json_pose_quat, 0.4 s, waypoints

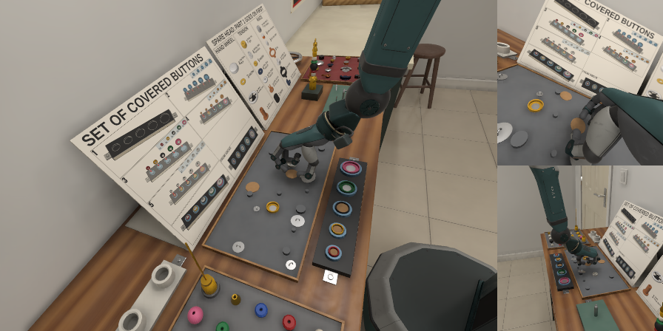R 501 290 31, -3 28 -96, 98 18 3, 13, tips 18 27 107, 18 66 108, 7 44 67. Camera 253 643 474, 55 -49 -68, -74 -67 -12
{"arm": {"position": [0.501, 0.290, 0.031], "rotation": [0.102, -0.633, -0.760, -0.102], "gripper": 0.013, "thumb": [0.018, 0.027, 0.107], "index": [0.018, 0.066, 0.108], "middle": [0.007, 0.044, 0.067]}}

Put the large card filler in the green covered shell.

{"arm": {"position": [0.441, 0.263, 0.044], "rotation": [0.103, -0.629, -0.764, -0.100], "gripper": 0.010, "thumb": [0.018, 0.028, 0.105], "index": [0.018, 0.063, 0.107], "middle": [0.007, 0.044, 0.068]}}
